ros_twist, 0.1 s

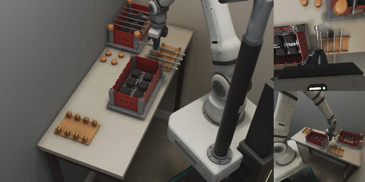R 517 -18 132, 0 0 -100, 54 -84 0, 7. Base. Camera -520 819 1271, 56 -39 -73, -57 -82 0

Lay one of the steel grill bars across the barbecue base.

twist: {linear: {x: -0.093, y: 0.206, z: 0.059}, angular: {x: 0.00, y: 0.00, z: 0.00}}
gripper: {position: 0.000}
cmd_vel: {linear: {x: 0.000, y: 0.000}, angular: {z: 0.00}}
